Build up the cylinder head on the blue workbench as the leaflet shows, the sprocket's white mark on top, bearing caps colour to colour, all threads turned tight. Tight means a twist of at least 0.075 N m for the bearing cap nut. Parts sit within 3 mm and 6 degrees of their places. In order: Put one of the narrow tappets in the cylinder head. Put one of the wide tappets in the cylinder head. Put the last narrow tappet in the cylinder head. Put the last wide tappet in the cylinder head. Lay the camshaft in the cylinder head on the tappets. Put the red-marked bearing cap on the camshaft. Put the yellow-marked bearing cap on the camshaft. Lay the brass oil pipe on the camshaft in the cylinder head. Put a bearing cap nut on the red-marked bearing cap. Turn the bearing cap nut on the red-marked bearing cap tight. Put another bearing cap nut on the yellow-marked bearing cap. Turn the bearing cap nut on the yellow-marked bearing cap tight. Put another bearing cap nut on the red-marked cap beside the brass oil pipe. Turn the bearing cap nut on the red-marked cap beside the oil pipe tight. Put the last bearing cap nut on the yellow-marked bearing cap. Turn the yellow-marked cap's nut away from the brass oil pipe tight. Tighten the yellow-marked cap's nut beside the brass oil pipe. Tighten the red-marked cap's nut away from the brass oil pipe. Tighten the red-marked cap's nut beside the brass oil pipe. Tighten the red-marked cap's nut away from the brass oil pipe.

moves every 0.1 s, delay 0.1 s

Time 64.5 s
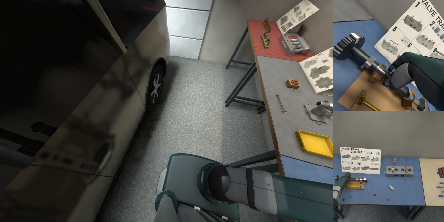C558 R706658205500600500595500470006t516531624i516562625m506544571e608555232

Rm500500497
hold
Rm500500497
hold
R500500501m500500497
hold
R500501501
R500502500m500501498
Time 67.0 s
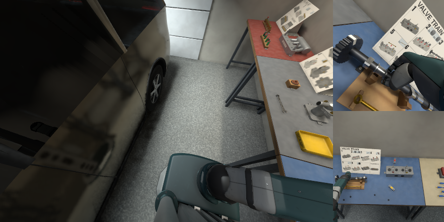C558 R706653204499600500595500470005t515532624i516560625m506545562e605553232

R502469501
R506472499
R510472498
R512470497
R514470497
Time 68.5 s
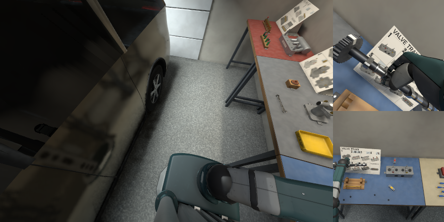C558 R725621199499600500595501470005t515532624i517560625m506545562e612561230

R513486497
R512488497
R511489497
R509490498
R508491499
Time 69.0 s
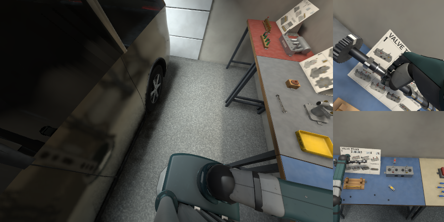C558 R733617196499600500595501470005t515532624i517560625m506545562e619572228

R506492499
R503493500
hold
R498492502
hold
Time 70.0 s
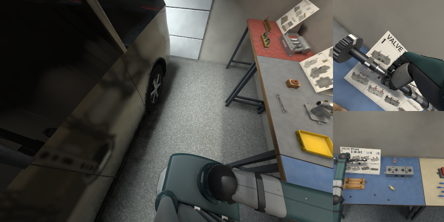C558 R736617195500600500595500470005t515532624i517560625m506545562e624581227

B469500500
B461500499
R498494501 B453500499
B446500499
B440500500
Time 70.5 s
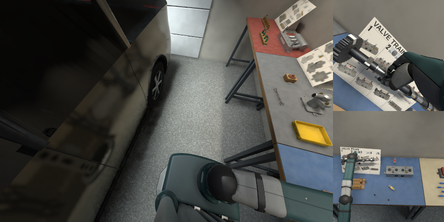C558 R736617195500600500595500470005t515532624i517560625m506545562e624581229

B436500500
B432500500
B429500499
B428500499
B429500499
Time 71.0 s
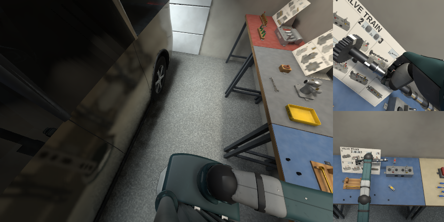C558 R736617195500600500595500470005t515532624i517560625m506545562e625581230

B429500500
B432500500
B435500499
B440500499
B445500500
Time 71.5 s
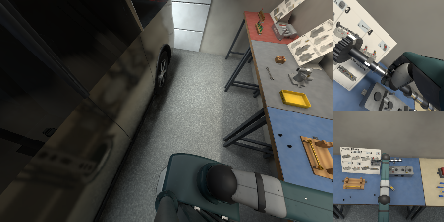C558 R736617195500600500595500470005t515532624i517560625m506545562e625581230

B452500500
B460500500
B468500500
B476500500
B485500500
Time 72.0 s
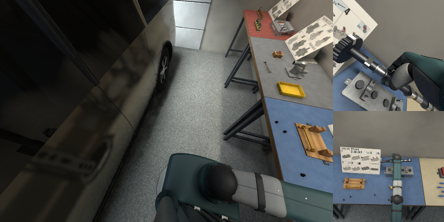C558 R736617196500600500595500470005t515532624i517560625m506545562e624581228

hold
hold
R498494502 B500500500
R497497499
R495501497
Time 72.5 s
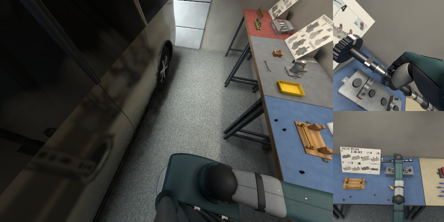C558 R736617195500600500595500470005t515532624i517560625m506545562e624581226

R493505499500501499500
R492508499500501498500
R490512496500501498500
R490515496500501498500
R492517497
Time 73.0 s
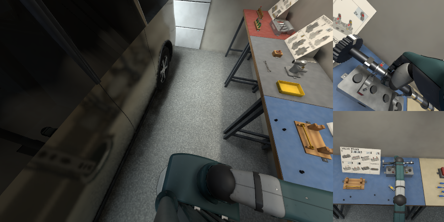C558 R733625193501600499595499469005t515532624i517560625m506545562e620573227

R494516498500501499500
R495514499
R496513500
R498510501
R498508501
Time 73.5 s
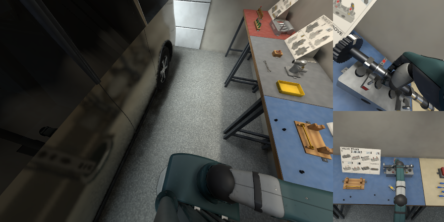C558 R731636192502600499595498468005t515532624i517560625m506545562e618570226

R499505501
R498502501
R499498502
hold
hold
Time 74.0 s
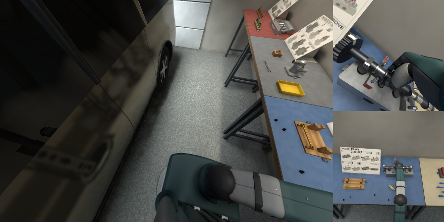C558 R731641192502600499595498468005t515532624i517560625m506545562e619572226

hold
hold
hold
R498493502
R497492502
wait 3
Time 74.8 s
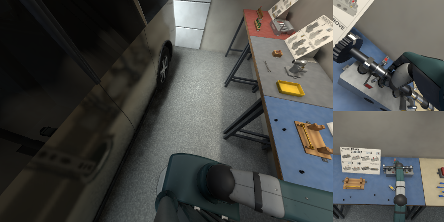C558 R731640192502600499595498468005t515532624i517560625m506545562e618571226

hold
R500495501
R500498500500500499500
R500500500
R499500501
R499499501
R499499501
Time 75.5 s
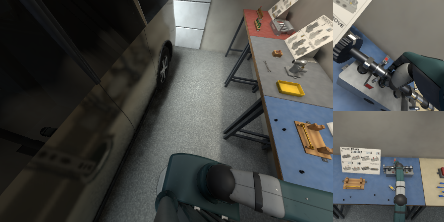C558 R731643192503600499595497468005t515532624i517560625m506545562e619572226

R499499501
R499499502
R498499502
R498499501
R499499501
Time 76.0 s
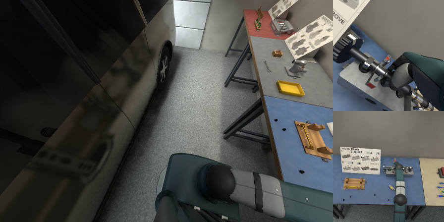C558 R731646192503600499595497468005t515532624i517560625m506545562e619573226

R499499501
R499500501
R499499501
hold
hold
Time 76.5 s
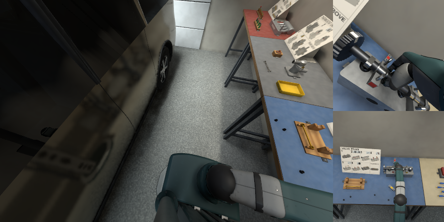C558 R732647192503600499595497468005t515532624i517560625m506545562e620574226

Rt500504498i501492496
Rt498482500i498507500
Rt498480500i498507499
Rt498479500i498507499
R499506500t499491500i499509500
Rt500501500i502512501
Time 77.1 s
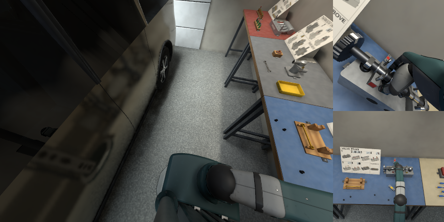C558 R732647192503600499595497468029t513512624i515567624m506545562e620573226

Rt500505500i504509501
Rt500505501
hold
Rt500502500
hold
hold
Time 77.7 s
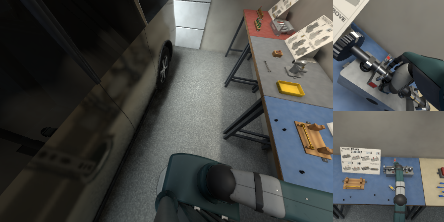C558 R732647192503600499595496468029t513517624i519578625m506545562e621574226

R499496500
R499489500
R499482500i501500500
R499479500i502500500
R500480500t500499500
R500484500
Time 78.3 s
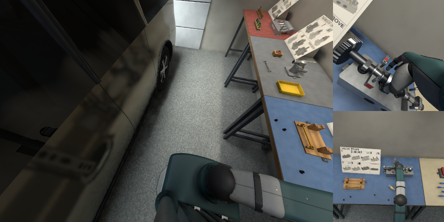C558 R731641192503600499595497468029t513517624i520578625m506545562e619572226

R500491500
hold
hold
hold
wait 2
R501501500
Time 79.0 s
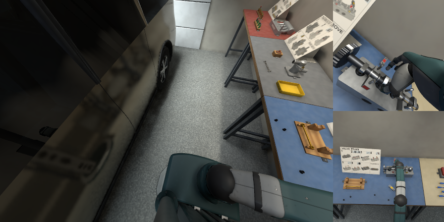C558 R731637192503600499595497468030t513516624i521578625m506545562e619571226

hold
hold
hold
R499489501499500498500
R497479504498500495500
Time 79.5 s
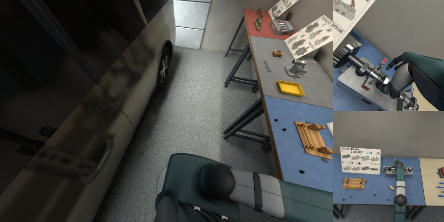C558 R732637192503600499595497468030t513516624i521578625m506545562e619571226

R494473510497499490500
R491474514496499486500
R488475518495498484500
R485475522495497484500
R482474530496496487500
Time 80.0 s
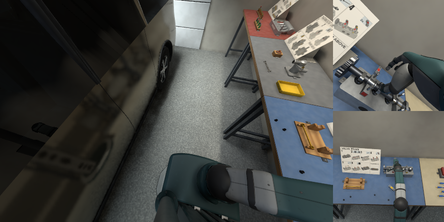C558 R728623198525596492592473471030t513516624i521578625m506545562e608556231

R481472537497495492500
R479472541499494497500
R479474543500494500500
R478476544501494501500
R478478545501493502500
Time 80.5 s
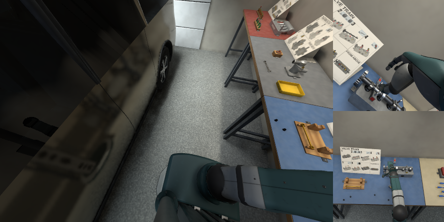C558 R718609218537593492591463481030t513516624i521578625m506545562e592542240

R477480547501493502500
R477481548501492502500
R477482548500492502500
R477483548500492502500
R477484549500491502500
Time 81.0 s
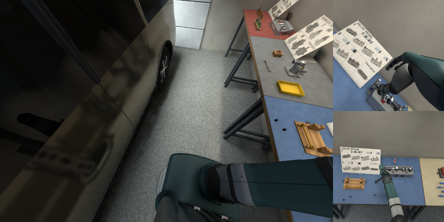C558 R705599242536593497593464493030t513516624i521578625m506545562e577534247

R477485549500491502500
R477486550501491502500
R476488550501491502500
R476489550500490501500
R476489551500489501500
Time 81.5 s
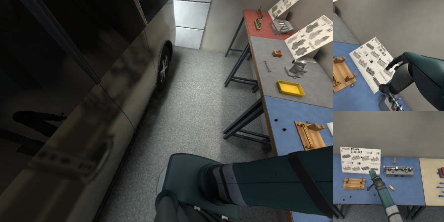C558 R693592266534594503594466509030t513516624i521578625m506545562e564531251

R476490551500489502500
R475491551500489502500
R475492552501489501500
R475493552501489501500
R476495550500489501500
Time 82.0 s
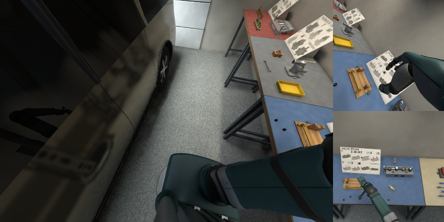C558 R680587292532594509590467527030t513516624i521578625m506545562e555530251

R477496548500489501500
R479497544501490500500
R482498537501492500500
R486499529501493500500
R489499523501495499500
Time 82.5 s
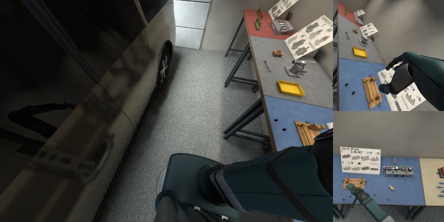C558 R669585312530594514585467542030t513516624i521578625m506545562e553530251

R493500514
hold
hold
hold
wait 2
B500500497
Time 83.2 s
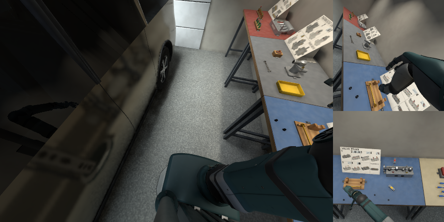C558 R667585317530594516583466544030t513516624i521578625m506545562e553530251

B500500490
B500500482
B500500475
B500500469
R501500500 B500500463
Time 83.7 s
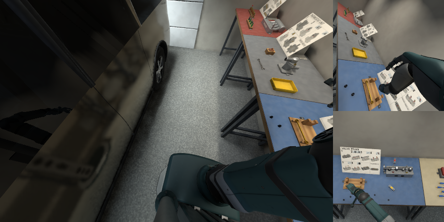C558 R667585317530594516583466544030t513516624i521578625m506545562e552530251

B500500456
R500500499 B500500450
B500500444
B500500439
R501500500 B500500434
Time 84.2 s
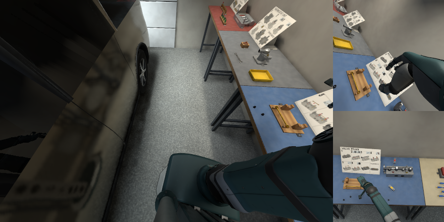C558 R667585317530594516583466544030t513516624i521578625m506545562e552530251

B500500430
B500500425
B500500422
B500500419
B500500417
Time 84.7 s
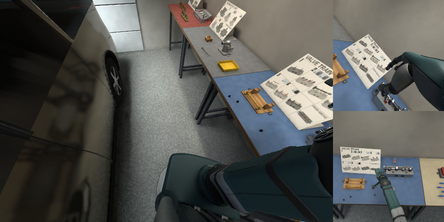C558 R667585317530594516583466544030t513516624i521578625m506545562e552530251

R500500499 B500500414
B500500414
B500500413
B500500413
B500500413
